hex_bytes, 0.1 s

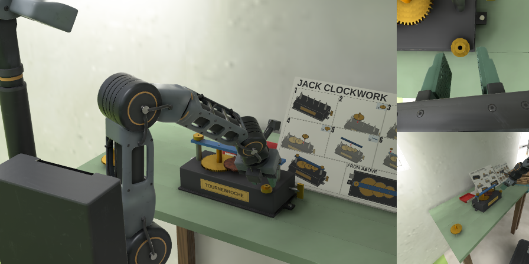R 142 772 1452, 26 82 50, 91 -4 -41, 36. Base. Camera 893, -1 41 91, 100 3 0

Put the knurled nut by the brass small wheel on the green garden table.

7FB7FB8008008078139DF800800800
